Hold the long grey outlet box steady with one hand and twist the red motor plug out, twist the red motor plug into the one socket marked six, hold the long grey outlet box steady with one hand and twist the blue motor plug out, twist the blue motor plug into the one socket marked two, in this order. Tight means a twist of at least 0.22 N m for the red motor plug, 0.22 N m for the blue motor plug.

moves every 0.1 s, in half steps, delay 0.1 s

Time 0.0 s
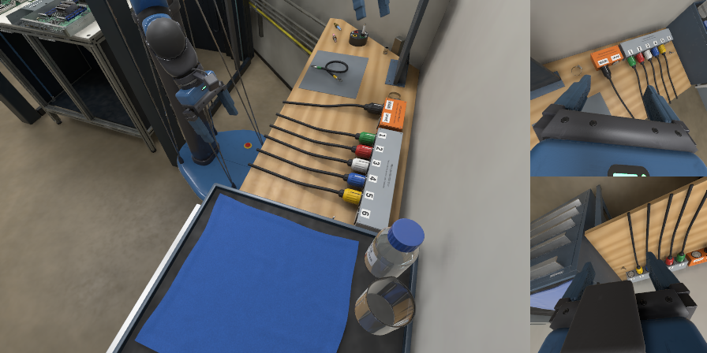C554 R467624382533594486554493584094e418591461 L577603470521576438417480448094e496585537

hold
B501498495
B505492484
B509484469
B512476455
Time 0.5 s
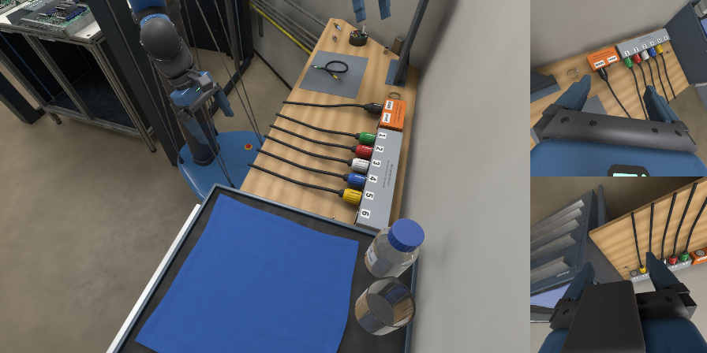C554 R461624377532593484558494581094e415591457 L575603460517576437415480452094e498585529

B515470443
B517467436
B518465433
B517465434
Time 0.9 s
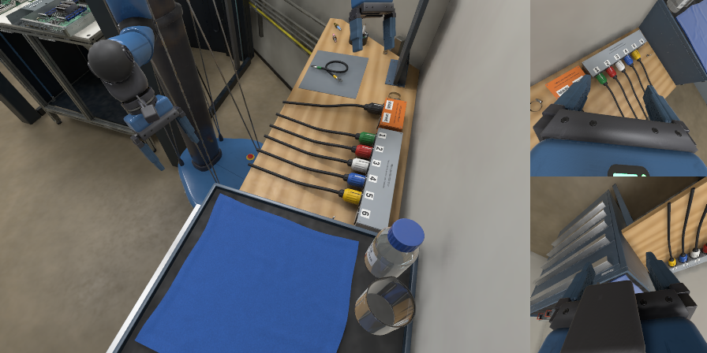C554 R435625355528594479572493569094e406591444 L563603413505576435407480469094e500585499

B516468438
B513473446
B511479458
B507487472
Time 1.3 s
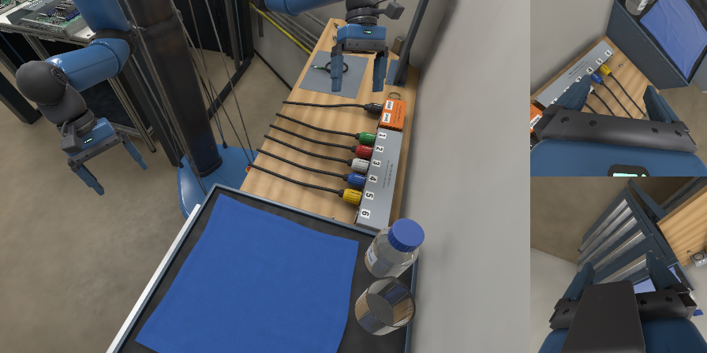C554 R409625342525594475583493556094e395591434 L544603378494576436403480485094e498585473

B503495487
hold
hold
hold
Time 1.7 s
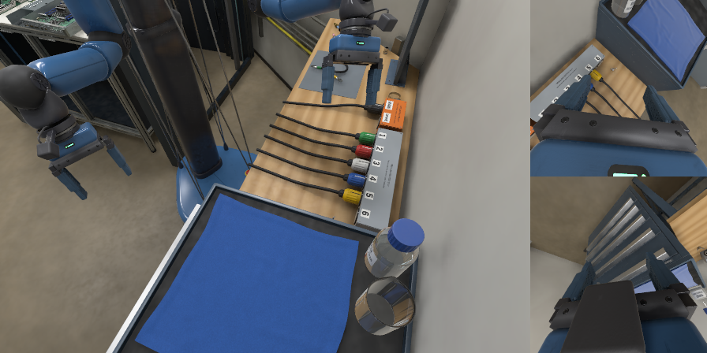C554 R405624341524593474584493554094e394591433 L542603375493576435403480487094e497585469

hold
hold
R537492497495478506460 L519490500500512492460
R577480499492456513460 L541478510498522482460
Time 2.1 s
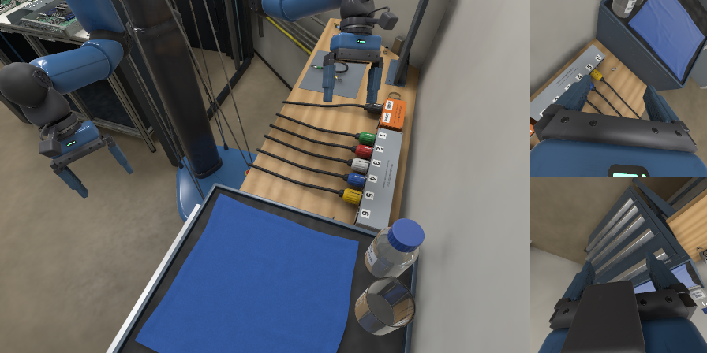C554 R409624341524594474580496560094e393591433 L544602375492576436402483491094e498584469

R591474503491446518460 L549476516497526478460
R592472505489440518500 L547478517497528478500
R583476504488440516463 L546476513497530478460
R575480500488440516500 L547474510499530475460
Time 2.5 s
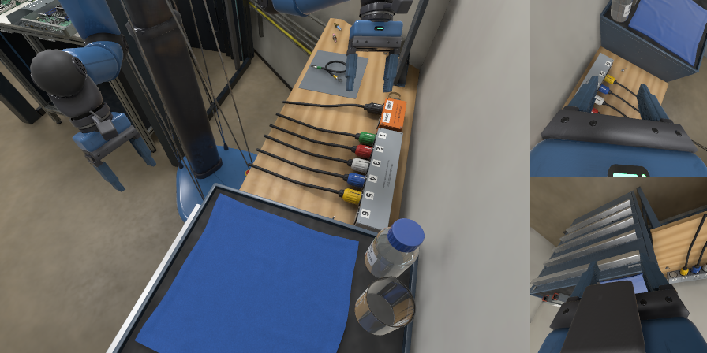C554 R429618342522595476546511588060e393591426 L555597378492576435401500513056e505581467

R579478498488440516500 L548474512499530475460
R585476499488438516500 L548474512499530475460
R590476501488436516500 L548474514499530475500
R592474501488438516500 L551474516497530478500
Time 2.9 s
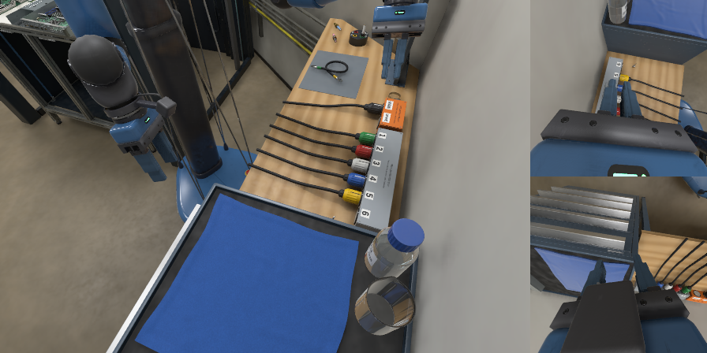C554 R447613341520595477498523597052e398591417 L565591381491577436408519535000e513577464

R592472501488438516500 L551474516497530478500
R592474501488436516500 L550474514497530476500
R592474501488438514500 L545476511499530475500
R590474501488438514500 L541478510499528477500
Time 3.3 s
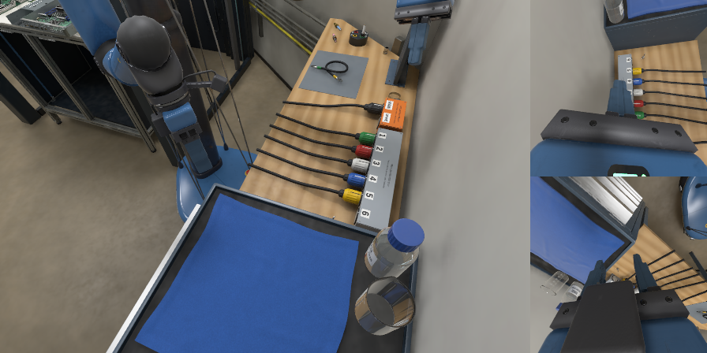C554 R468608341518596478450529582052e410588407 L577586384490577437424535555000e522571463

R590474499488438514500 L542478512498526480500
R592474499488436514500 L542478512498522482500
R592474501486436515500 L526486509498514488500
R590474501486438515500
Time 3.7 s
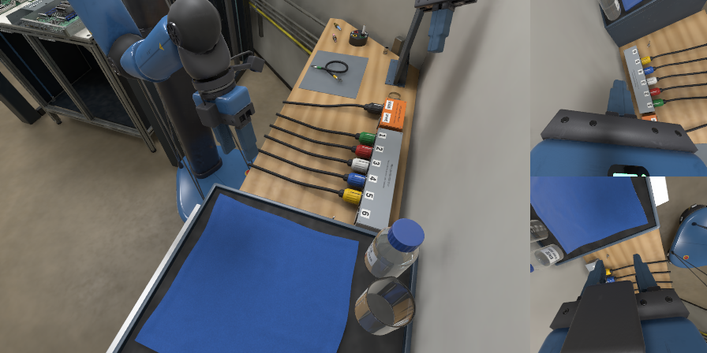C554 R492601341517596476412526539052e424583400 L585582386490578438440545566000e528566462

R590474501486438515500 L500498500
R590474499486438515500
R582476500486440515500
R575476500486440515500
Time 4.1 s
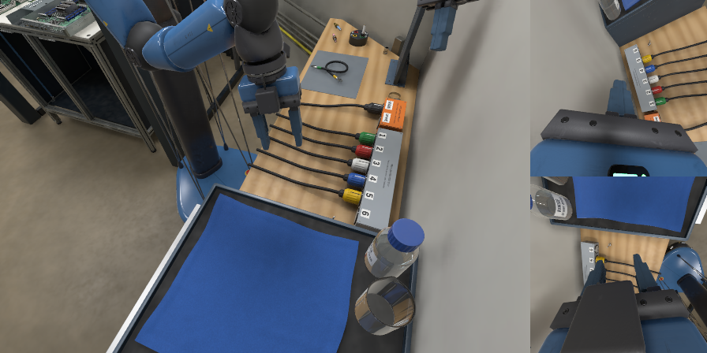C554 R509597341517595475401517497052e438574396 L585581386490578438440545566000e528566462

R580476500485440513500
R586474500485440513500
R586476500487446512500
R575478500488456510500
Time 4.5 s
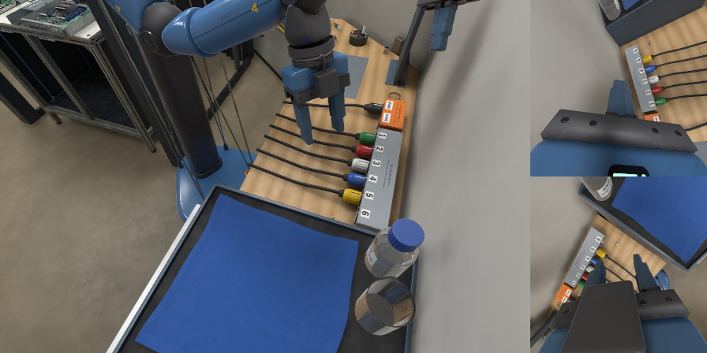C554 R527592341518594473412504453052e451564393 L585581386490578438439545566000e528566462

R544486501494474506500
R513494500
hold
hold
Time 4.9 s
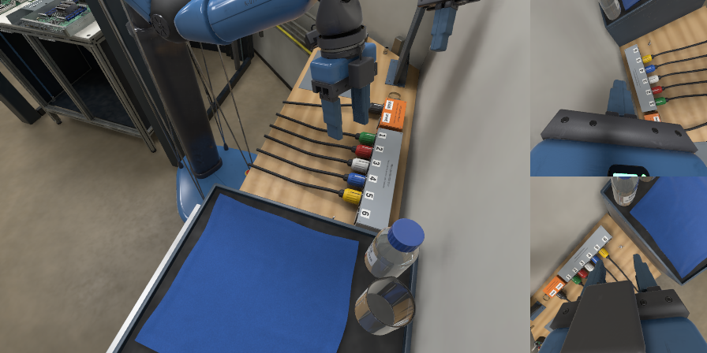C554 R533590341519594472418500443052e455560393 L585581386490577438439545566000e528566462

hold
R500500500
R500504500 L501504502
R500512500e498514501 L501512502e500512500
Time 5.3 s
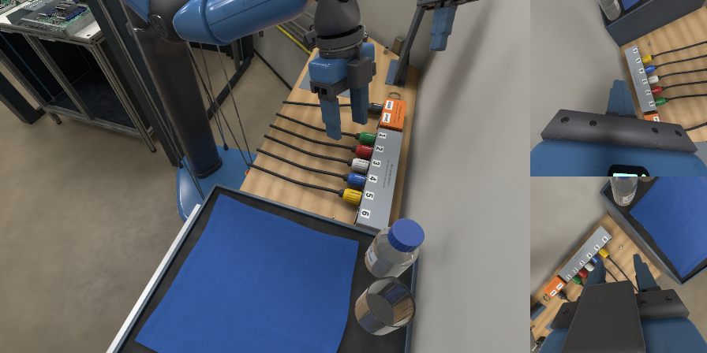C554 R533590341519594472418500443052e455560393 L584582386490577438439545566000e528566462

R500520500e500524500 L500520500e500522500
R500526500e500530500 L499526498e500530500
R500532500e500536500 L499532498e500536500
R500542500e498542501 L498542501e498542501
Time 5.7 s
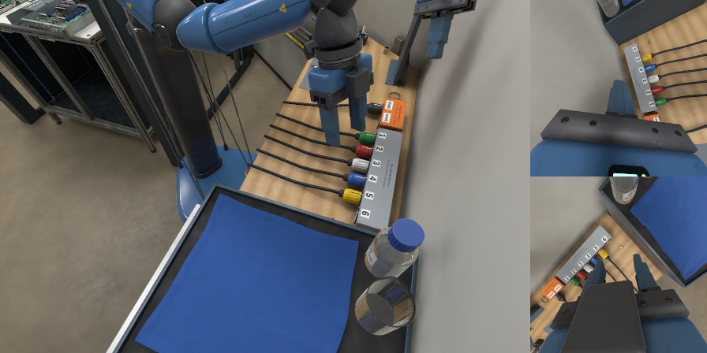C554 R533596341519594472417500444052e455566392 L585588386490577438439545566000e528573462

R500548500e498544501 L498548501e496544501
R500550500e496544501 L500550500e496544501
R498548501e496544501 L501548502e498542501
R498542501e498542501 L501542502e500540500
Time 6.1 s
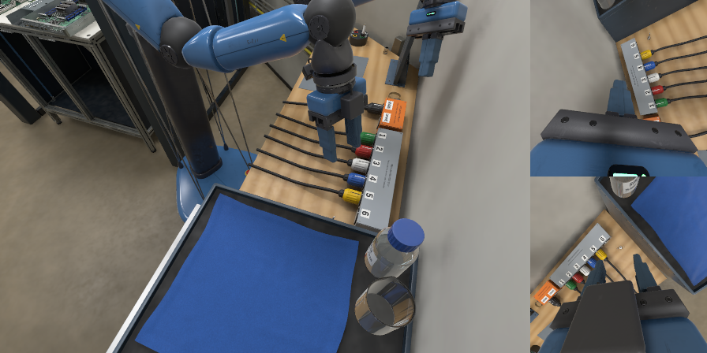C554 R533608341519594472417500444052e454576393 L585599386490577438439545566000e527583462

R500538500e500542500 L500538500e500540500
R500538500e500542500 L498538501e500542500
R499540503e498542501 L498540501e500542500
R499538503e498542501 L500538500e500540500
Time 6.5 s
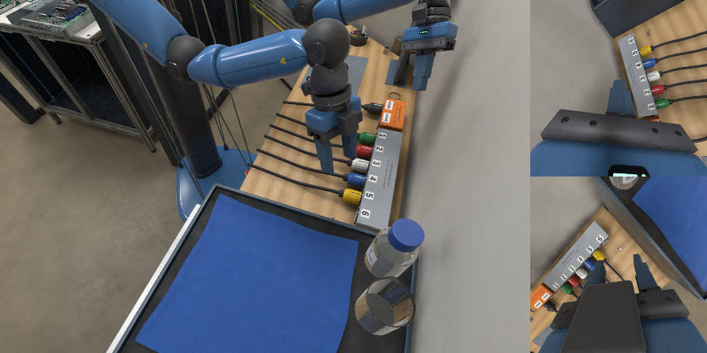C554 R533617341519594472417500444052e454585393 L584608386490577438439545566000e527592462

R500540500e500540500 L500538500e500540500
R500538500e500540500 L500538500e500540500
R500540500e500542500 L500542500e500542500
R500542500e498544501 L498544501e498544501
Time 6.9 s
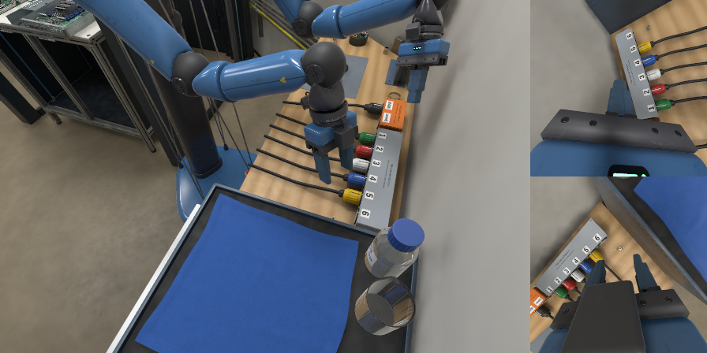C554 R533626341519594472417500444052e454595393 L585617386490577438439545566000e527601462

R500540500e500542500 L498540501e500542500
R500540500e498542501 L500538500e500540500
R498542501e498542501 L500540500e500540500
R498540501e498542501 L500540500e500540500
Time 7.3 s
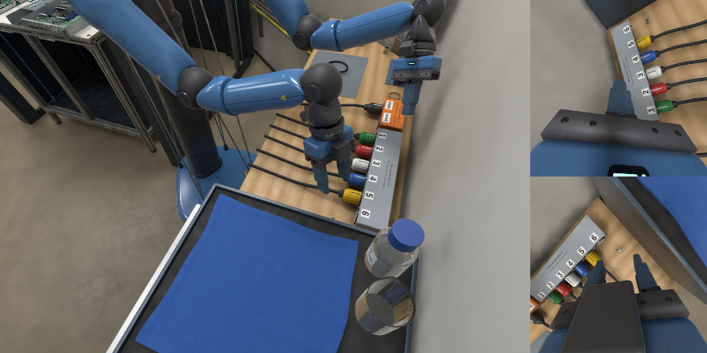C554 R533635341519594472417500444052e454604393 L585627386490577438439545566000e527610462

R500538500e500542500 L498540501e500542500
R500540500e500542500 L498540501e500542500
R500542500e498542501 L500542500e498542501
R500542500e498542501 L500540500e500540500
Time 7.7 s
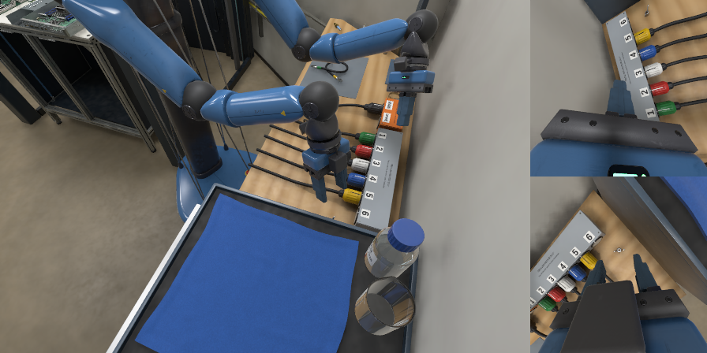C554 R533645341519594472417500444052e454613393 L584636386490577438439545566000e527620462

R500540500e498542501 L500540500e500540500
R500538500e500542500 L500538500e500540500
R498540501e500542500 L501540502e500542500
R498540501e498542501 L501540502e500542500
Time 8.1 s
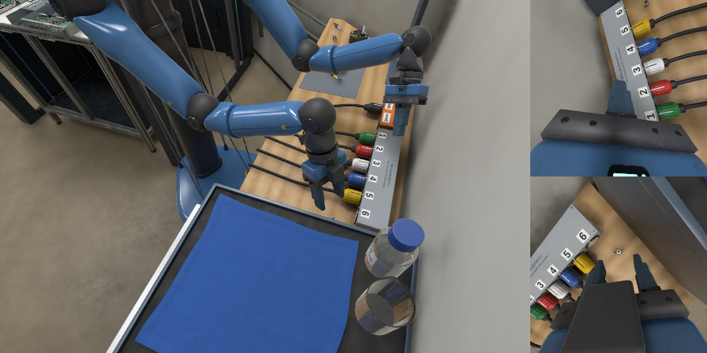C554 R533654341519594472417500444052e454623393 L585645386490577438439545566000e527629462

R500540500e498542501 L498540501e498542501
R500536500e500540500 L498536501e500540500
R501530502e502538499 L500530500e501538497
R501520502e502530499 L500520500e503528497
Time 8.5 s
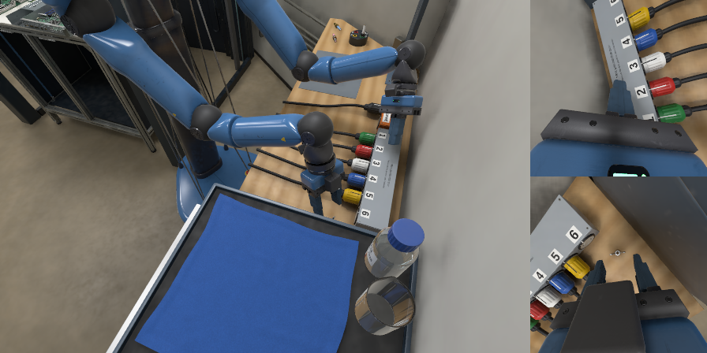C554 R533662341519594472417500444052e455632393 L585654386490578438439545566000e528638462

R500512500e500518500 L500512500e500516500
hold
L498502501
hold
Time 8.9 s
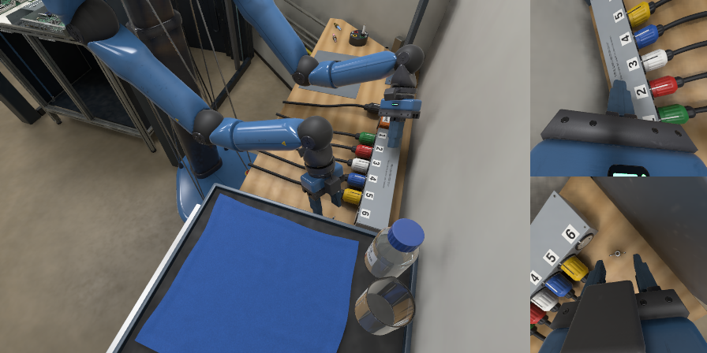C554 R533663341519594472417500444052e455633392 L584655386490577438439545566000e528640462

hold
hold
R505522496499502498500 L500500500
R510540493499504498500
R510540493500504500500
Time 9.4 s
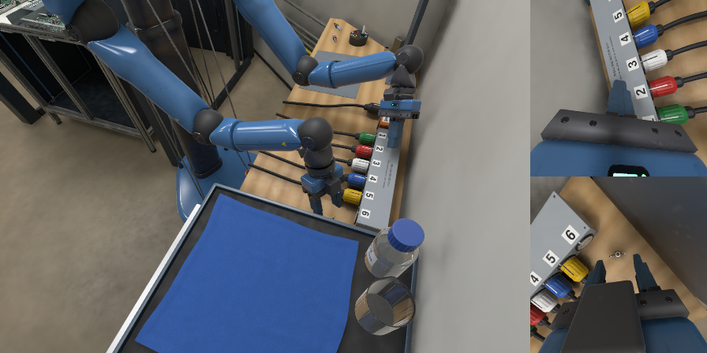C554 R534667340519594472417500444052e455634392 L584655386490577438439545566000e528640462

R508532493
R506528492
R504524492
R503514495
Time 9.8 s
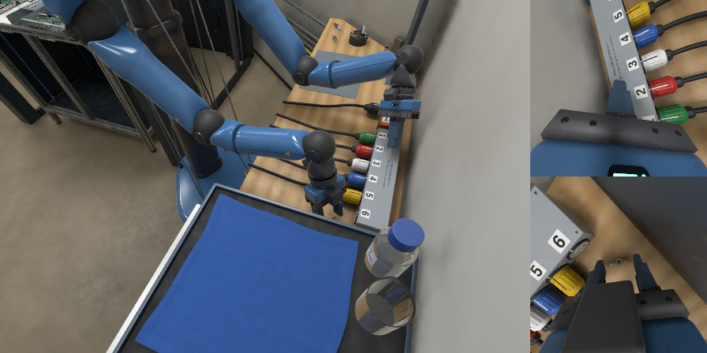C554 R536674338519594471416500446052e455633392 L585655386490577438439545566000e528640462

hold
hold
R498500501500500500481
hold
hold
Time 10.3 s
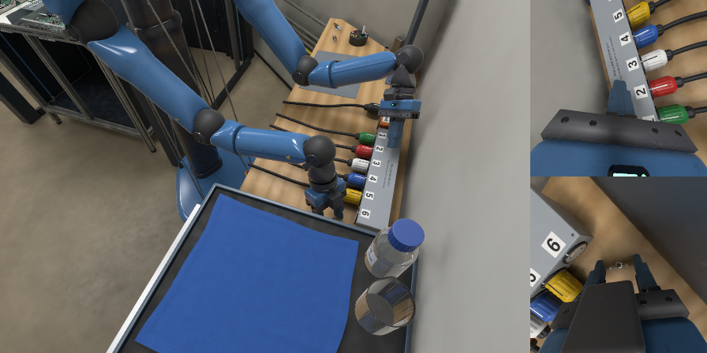C554 R536676338519594471416500445052e455633392 L584655386490577438439545566000e528640462

hold
hold
hold
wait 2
R496492501
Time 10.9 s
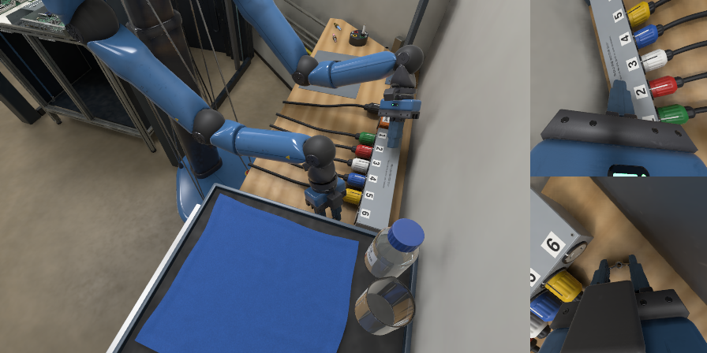C554 R536675338519594471416500446037e455633392 L584655386490577438439545566000e528640462

R492486500
R479488500
R467494502
R467502502
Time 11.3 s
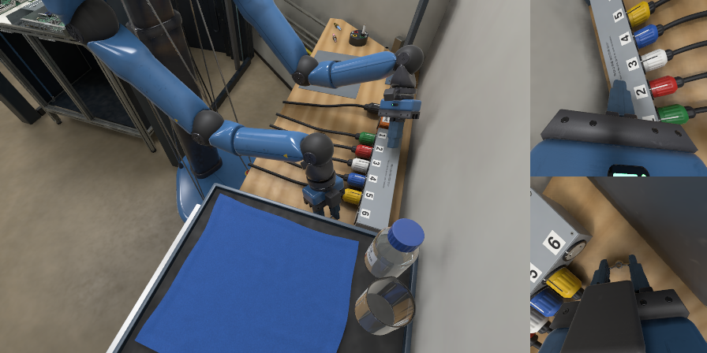C554 R533673338519594471416500445037e452636392 L585655386490577438439545566000e528640462

R473508502
R485510500
R496512499
hold
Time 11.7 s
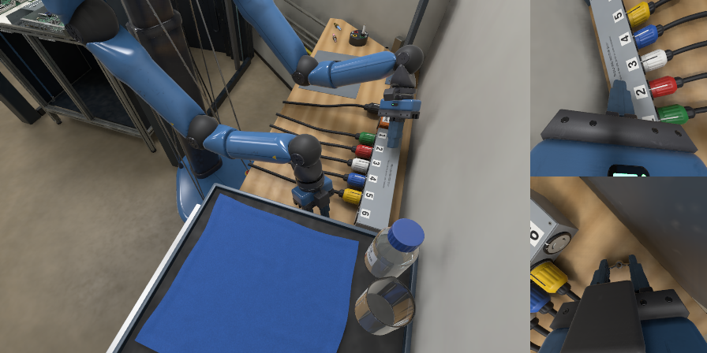C554 R528675338519594471416500446037e449639393 L584655386490577438439545566000e528640462

hold
hold
R501500502500500500510
R501500502500500500508
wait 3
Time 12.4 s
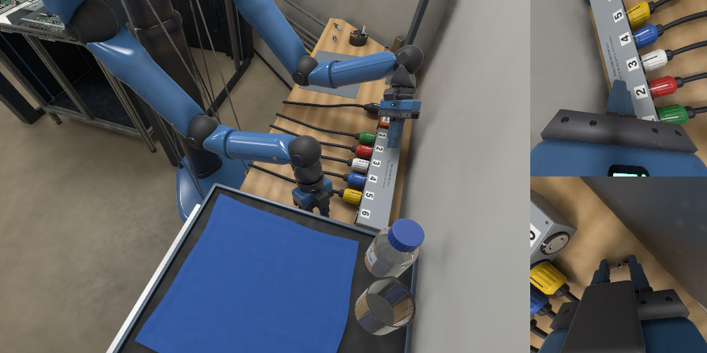C554 R528676338519594471416500446041e449639393 L584655386490577438439545566000e528640462

hold
R497486503
R491460511
R489440520
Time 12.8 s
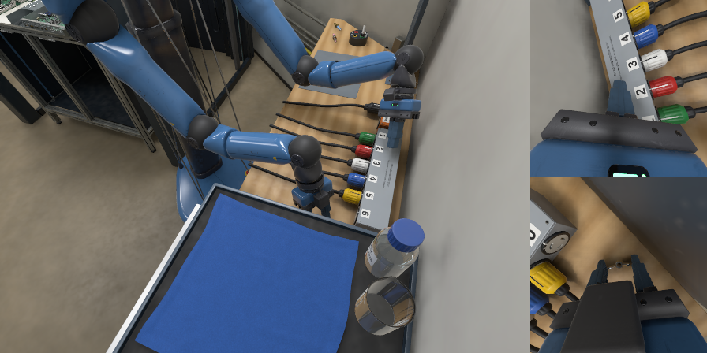C554 R528673339519594471416500446045e449639394 L585655386490578438439545566000e528640462

R491436526
R500442534
R511456541500498500500
R523474547501490496500
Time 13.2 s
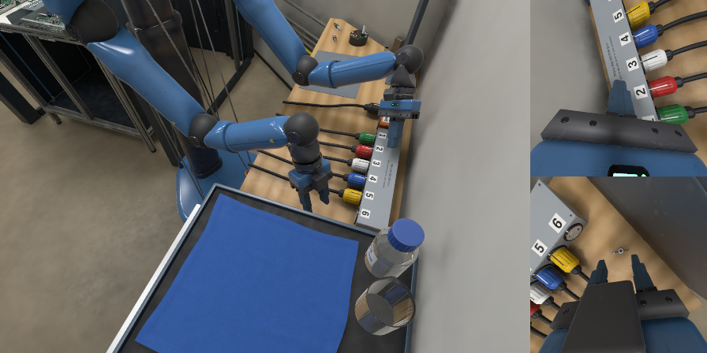C554 R527660346519594471416501445045e451638396 L584655386490577438439545566000e528640462

R532492549502480493500
R541500556502476493500 L501508502
R551504568503474491500 L501526504
R560506578503474489500 L501536504
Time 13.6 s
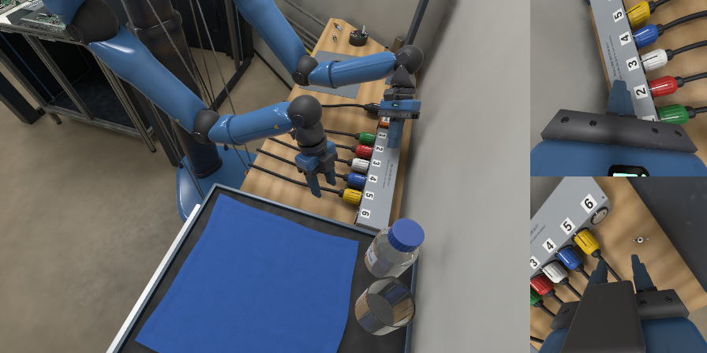C554 R535658358528593476426505433045e453639400 L585657386490577438439545566000e527641463

R561506582503474491500 L501532502
R561504582503474491500 L502526499
R559504582501474489500 L500530500
R560508580501472491500 L500536500
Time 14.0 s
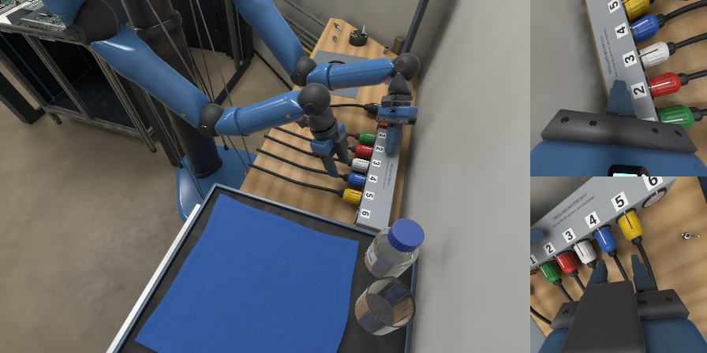C554 R548659376539591485441512420045e456638407 L585661386491577437440546565000e526642463

R564510578503472491500
R562510571503476491500 L500538500
R552508559504480492500
R535506539503486495500
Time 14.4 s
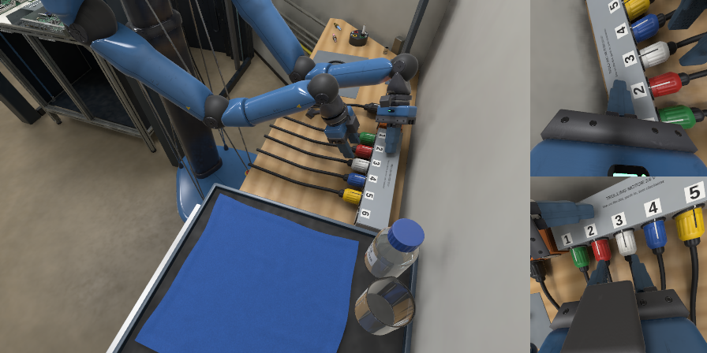C554 R562661395548588495461517410045e460635412 L585661386491576436440548565000e526642464

R517504516
R508504500
hold
hold
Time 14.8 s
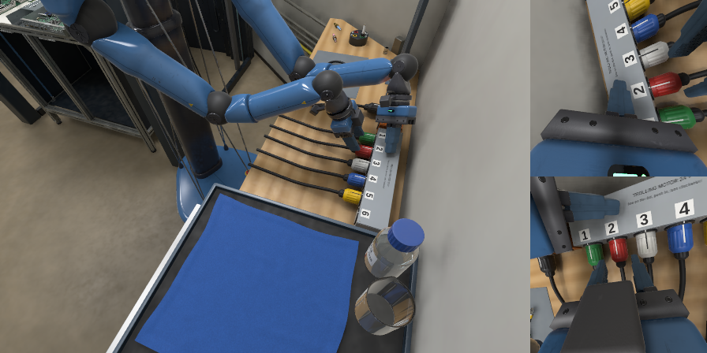C554 R563661397549587497463518409045e460635412 L585661386491576436440548564000e526642464

hold
hold
R509506495
R511508495
hold
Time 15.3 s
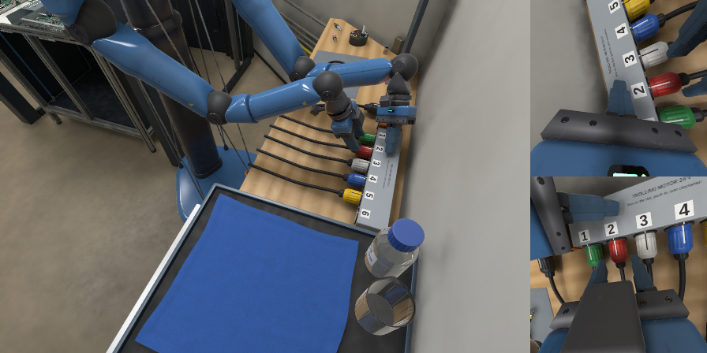C554 R564661397549587497463518409045e461634412 L585661386491576436440548564000e526642464

R507506496
hold
hold
R516524497
R526542496
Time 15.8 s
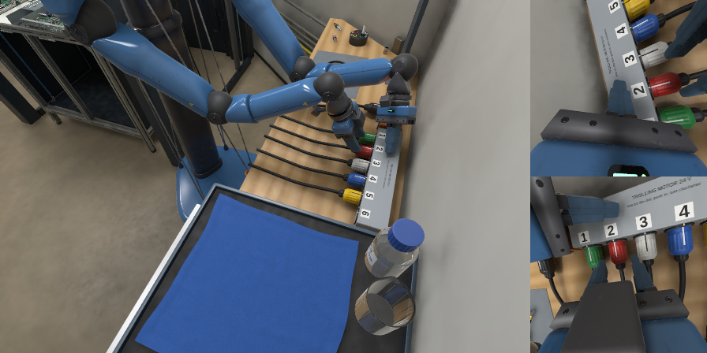C554 R566664397549587497463518409045e461634412 L585661386491576436440548564000e526642464

R529544497
R526540496
R524536497
R520532496
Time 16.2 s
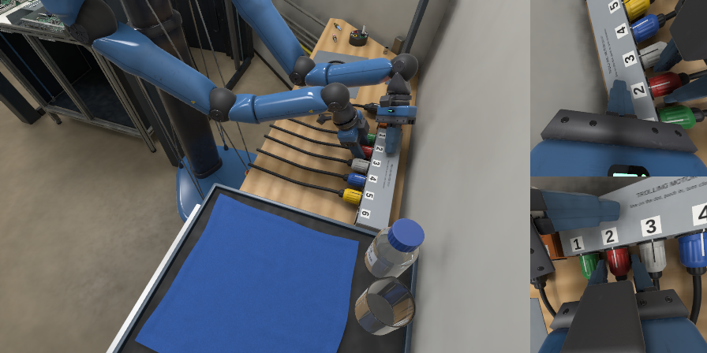C554 R570672396549587497463518409045e464631412 L585661386491576436440548564000e526642464

R514520498
R508510498
hold
R505506496501500502460
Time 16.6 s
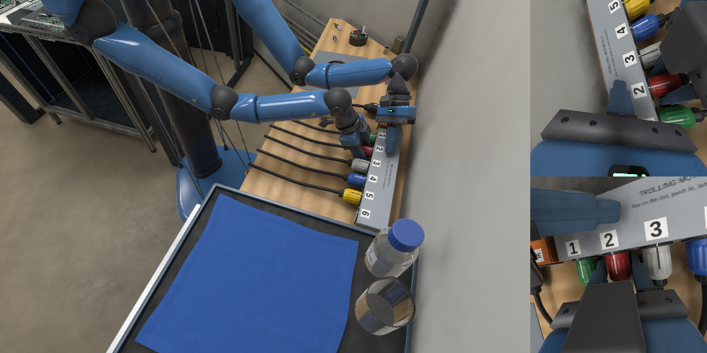C554 R571673396549587497463518409045e464630412 L585661386491576436440548564000e526642464

R505506496501500502460
R505506496500500500460
hold
R506504498500500500462
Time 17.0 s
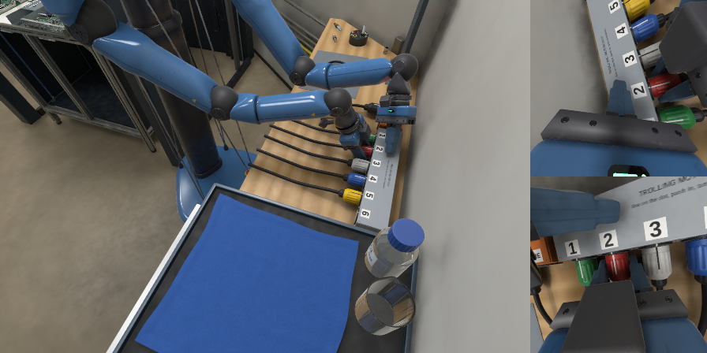C554 R571673396549587497463518409037e464630412 L585661386491576436440548564000e526642464

hold
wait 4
R505504496485500507500 L499540498
R505504494471500513500 L499542498
R505504494467500515500
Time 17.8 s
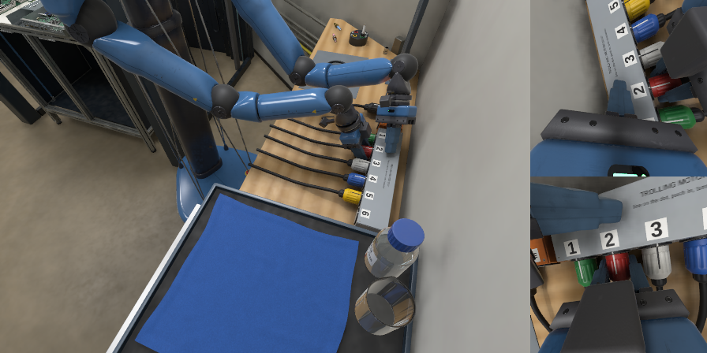C554 R571673396545588487463506407037e466628414 L585661386491576436440548564000e526642464

R505504494467500515500
R505504494467500515500
R505504496469500514500
R501504497480500508500 L503542497
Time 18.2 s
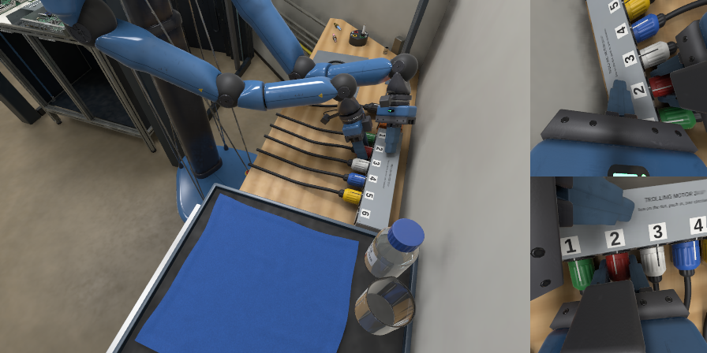C554 R570673395536586463463477410037e470623420 L585661386491576436440548564000e526642464

R498504501 L505542496
R494504502501500502500 L507542496
R491504505503500501500 L509542495
R485504507504500501500
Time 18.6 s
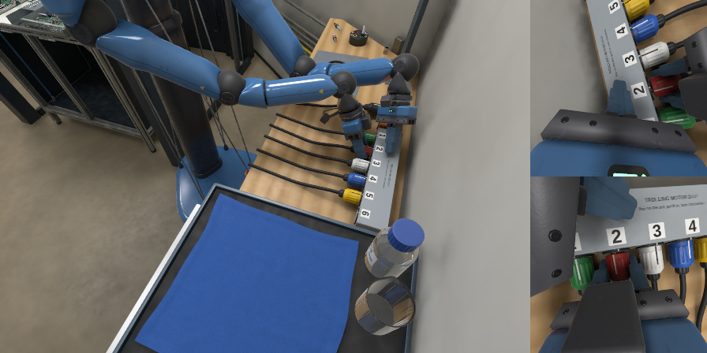C554 R569673396536586463464477410037e469625421 L585661386490576436440546565000e527641463

R483506507504500501500 L507542496504498501500
R489506504 L497542499
R492506502502500499500 L496542499
R496506501 L494542502
